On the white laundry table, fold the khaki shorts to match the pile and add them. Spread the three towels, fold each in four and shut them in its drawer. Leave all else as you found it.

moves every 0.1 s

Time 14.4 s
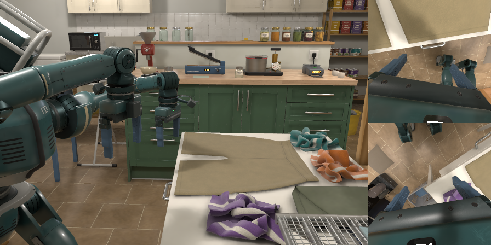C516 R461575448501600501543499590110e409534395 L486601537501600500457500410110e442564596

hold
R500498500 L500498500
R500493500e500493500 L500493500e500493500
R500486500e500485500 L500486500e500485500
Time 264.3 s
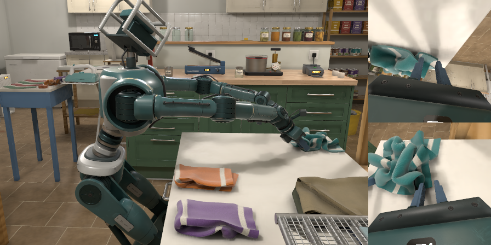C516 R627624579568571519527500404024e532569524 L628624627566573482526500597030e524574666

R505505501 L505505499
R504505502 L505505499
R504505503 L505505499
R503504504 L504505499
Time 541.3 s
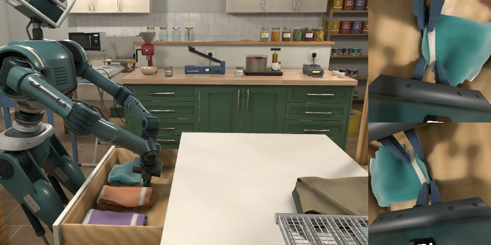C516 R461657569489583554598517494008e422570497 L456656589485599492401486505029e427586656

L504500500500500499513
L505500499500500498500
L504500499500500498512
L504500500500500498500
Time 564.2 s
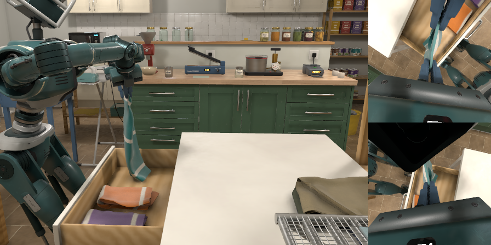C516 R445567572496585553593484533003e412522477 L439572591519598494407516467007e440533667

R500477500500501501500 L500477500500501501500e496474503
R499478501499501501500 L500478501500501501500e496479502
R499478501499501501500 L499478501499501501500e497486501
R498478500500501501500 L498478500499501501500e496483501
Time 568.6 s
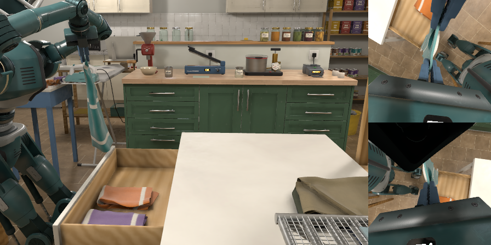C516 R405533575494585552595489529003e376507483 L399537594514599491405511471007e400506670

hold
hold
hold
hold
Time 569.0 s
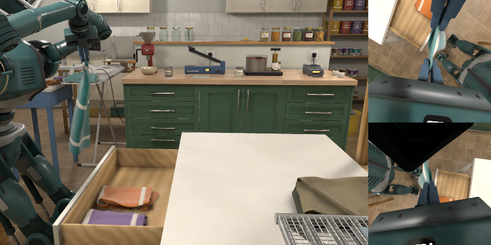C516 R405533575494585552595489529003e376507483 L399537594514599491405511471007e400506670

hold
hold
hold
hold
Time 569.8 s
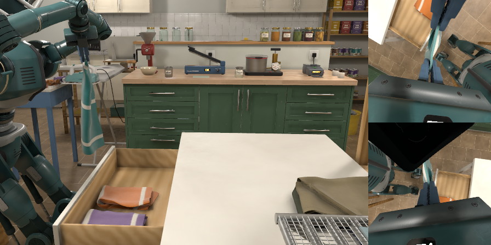C516 R405533575494585552595489529003e376507483 L399537594514599491405511471007e400506670

hold
hold
hold
hold
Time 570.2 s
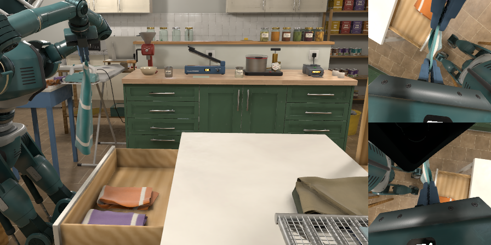C516 R405533575494585552595489529003e376507483 L399537594514599491405511471007e400506670

hold
hold
hold
hold
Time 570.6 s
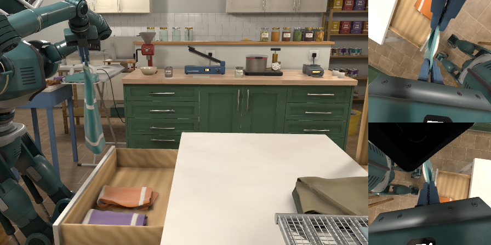C516 R405533575494585552595489529003e376507483 L399537594514599491405511471007e400506670

hold
hold
hold
hold
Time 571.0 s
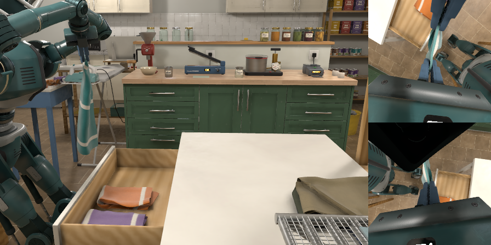C516 R405533575494585552595489529003e376507483 L399537594514599491405511471007e400506670

hold
hold
hold
hold
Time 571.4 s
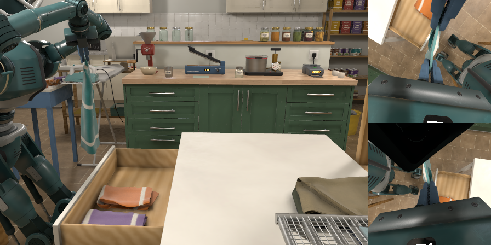C516 R405533575494585552595489529003e376507483 L399537594514599491405511471007e400506670

hold
hold
hold
hold
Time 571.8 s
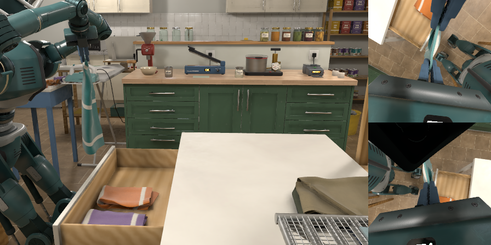C516 R405533575494585552595489529003e376507483 L399537594514599491405511471007e400506670

hold
hold
hold
hold
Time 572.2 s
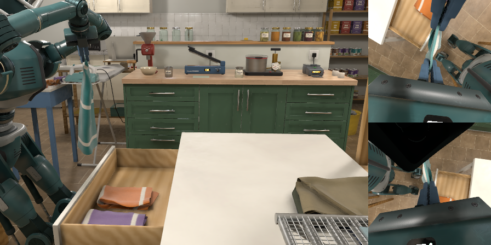C516 R405533575494585552595489529003e376507483 L399537594514599491405511471007e400506670

hold
hold
hold
hold
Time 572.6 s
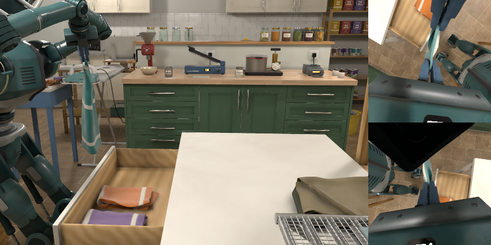C516 R405533575494585552595489529003e376507483 L399537594514599491405511471007e400506670

hold
hold
hold
hold
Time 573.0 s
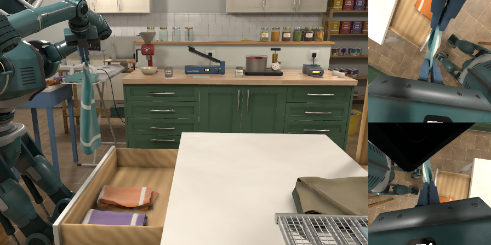C516 R405533575494585552595489529003e376507483 L399537594514599491405511471007e400506670

hold
hold
hold
hold
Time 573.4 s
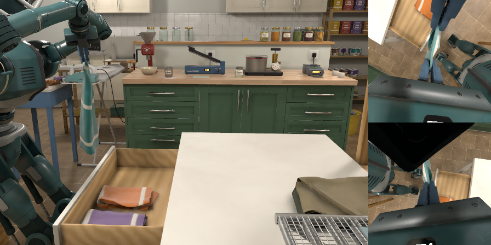C516 R405533575494585552595489529003e376507483 L399537594514599491405511471007e400506670

hold
hold
hold
hold
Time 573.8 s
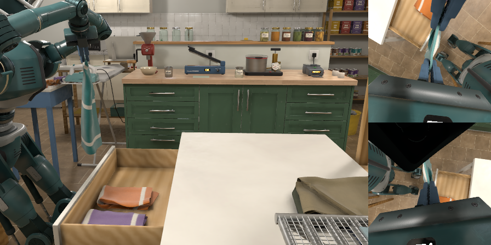C516 R405533575494585552595489529003e376507483 L399537594514599491405511471007e400506670

hold
hold
hold
hold
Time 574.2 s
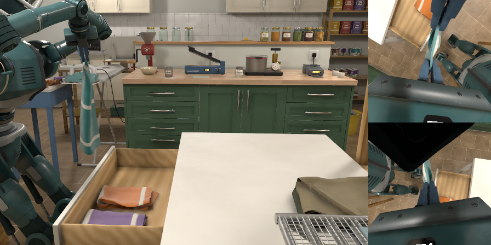C516 R405533575494585552595489529003e376507483 L399537594514599491405511471007e400506670

hold
hold
hold
hold
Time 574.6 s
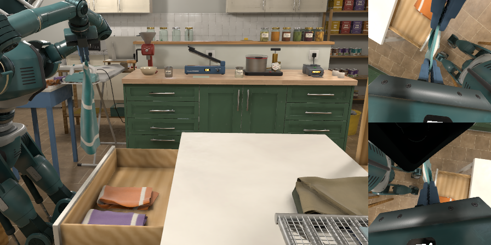C516 R405533575494585552595489529003e376507483 L399537594514599491405511471007e400506670

hold
hold
hold
hold
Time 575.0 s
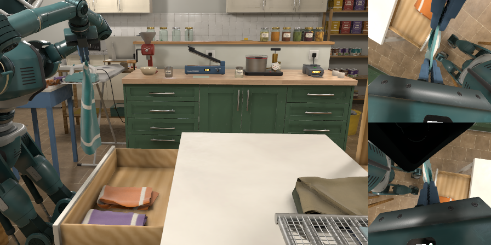C516 R405533575494585552595489529003e376507483 L399537594514599491405511471007e400506670

hold
hold
hold
R500502500 L500501500
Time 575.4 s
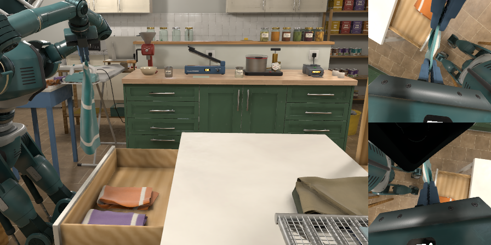C516 R405533575494585552595489529003e376507483 L399537594514599491405511471007e400506670

R498509500 L498509500
R496517499500501501500 L497518499500501501500
R496521499500501502500 L497522499499501502500
R496522499499501502500 L497522499499501502500
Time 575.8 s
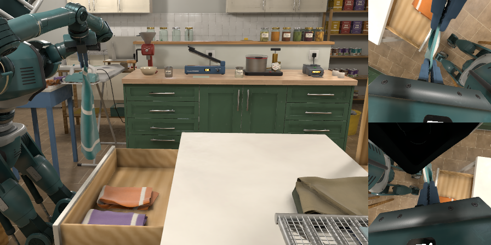C516 R404539575493585552595491528003e376510481 L398544594513599491405510472007e401510670

R496522499 L497522500500501502500
R497521499500501501500 L498521500500501502500
R498521499500501502500 L498521499499501502500
R498521499499501502500e500505497 L498522499
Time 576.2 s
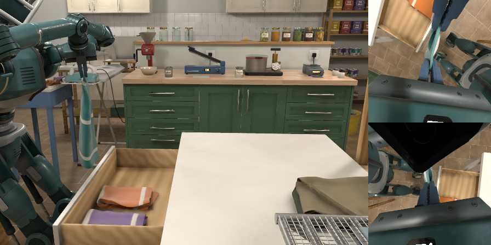C516 R403549574492585552596493527003e376514479 L397553593510599490404507473007e403515671

R498521499e499504497 L499521500500501501500
R498521499500502501500 L499521500500502502500
R499522499 L500521500499502502500
R501522500499502501500 L500522500499502501500
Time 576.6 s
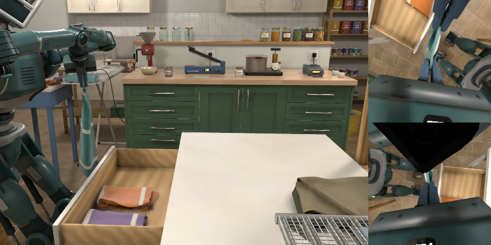C516 R402558574491585551597495525003e376516478 L397563593507599489403505475007e404521672

R500522500499502501500 L500522501500502501500
R500522499500503501500 L501522500500503501500e502511503
R501523499500503501500 L502522500499503501500e500509503
R501523500500502501500 L502523500499502501500e501513503
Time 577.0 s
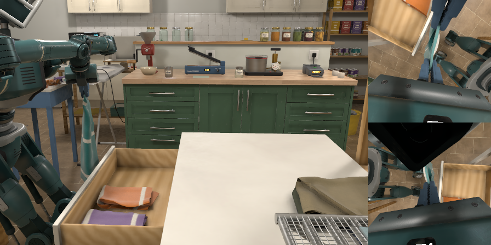C516 R403569574492586551598496522003e377520477 L398573593506599489402503479007e405526673

R501522500500502501500 L502522501500502502500
R501521499500503501500 L503522500500503502500
R501521499499503501500 L504521500
R501520500499502501500 L504520500499502501500
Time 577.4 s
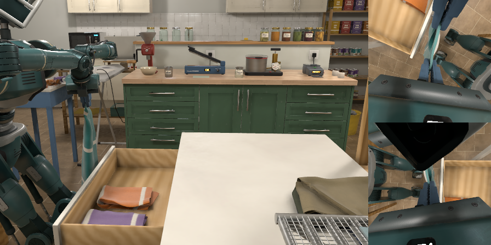C516 R403577574492585551598498519003e379524477 L399582593503599489402501482007e406532674

R501520500500502501500 L504519501499503501500
R502518500500503501500e502504501 L504518500500503501500
R504517499500503502500e503504502 L506517499500503501500
R506516499500503502500e504506503 L507516500500503501500
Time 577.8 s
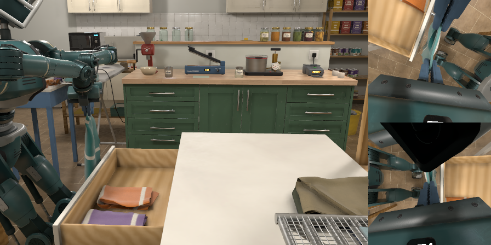C516 R404586574492586551599500515003e380527478 L401591593501599488401500485007e406538675

R508516500500503501500 L510516500500503501500
R511515500499504501500 L513516500499503502500
R513515499499504501500 L515514500499503502500
R514514499500503501500 L516514500500503501500
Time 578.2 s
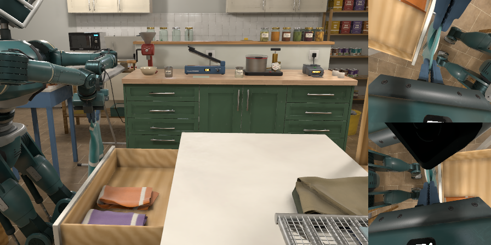C516 R408593574493586551599502510003e382530479 L406598593499599488401497490007e406542675

R515513499500503501500 L516513499500504501500
R516513499500504501500 L516513499500504501500
R515512499500504501500 L515512499500503501500
R514512499500503501500 L515511499499503501500
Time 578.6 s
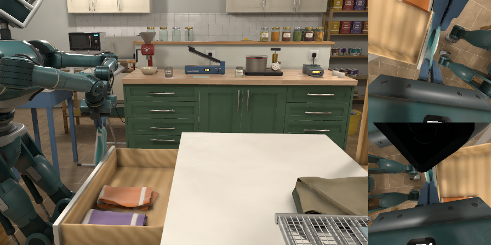C516 R416599573494586551600504505003e385533481 L414604593496599488400495495007e406546674

R514512499500503501500 L514510499499503501500e501503496
R514512500 L513511500500502500500e501501497
R513511500500502500500 L513510500500502499500
R513511499 L513510500500502500500
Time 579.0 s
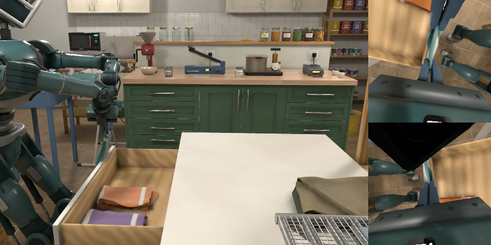C516 R422605573494585552600506502003e387536484 L420609593495599488400495499007e406547672

R513510499500502500500 L513509499500502500500
R513510500500503500500 L512509499500502500500
R513510500 L512509500500502499500
R513509499500502500500 L512509500500502499500
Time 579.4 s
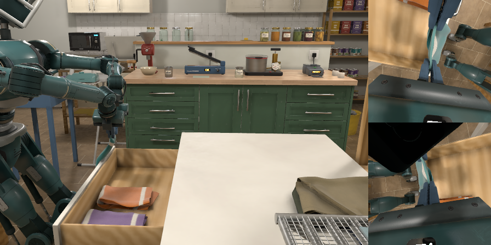C516 R427609573496585552600505499003e389539486 L426613593495599488400495502007e407549670

R513508499500502500500 L512507499500502500500
R514508499500502499500 L513506499500502500500
R514507499500502499500 L513505499500502500500
R514506500500502500500e504501506 L513505500500502499500
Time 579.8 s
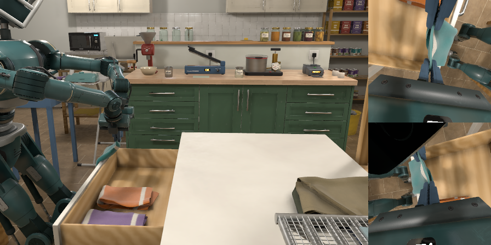C516 R433612572498585552600505497003e390542488 L431616592494599488400495504007e407551668

R515505500499502500500 L514504500
R515505499499501499500 L515503499
R515505499 L515502499499500499500
R516504499500501499500 L515502499499500498500
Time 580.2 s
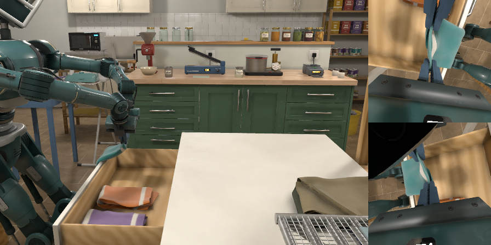C516 R440615572499586552600505495003e393544492 L438618592495599488400495505007e408552665

R516504499500501498500 L515502499500500498500
R516503499 L516502499
R516503499500500499500 L516502499500501498500
R517503499500500499500 L516501499
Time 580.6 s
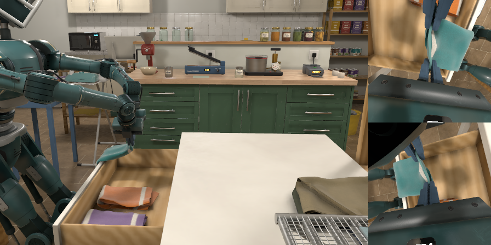C516 R447617572500586552600503495003e395546495 L444619592497599488400498506007e408553662

R517503499500500498500 L516501499500500498500
R517502499 L516501499
R517502499 L517501499
R516501499500501498500 L516501499500500498500
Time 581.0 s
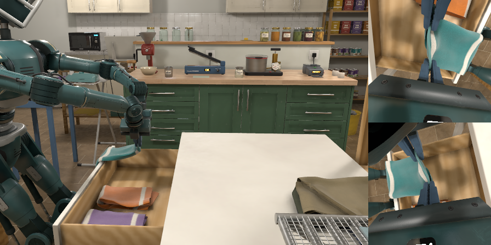C516 R455618571501586552600501495003e397548500 L452619591498599488400499505007e409553658

R510500499 L509500499
Le501496499
hold
hold
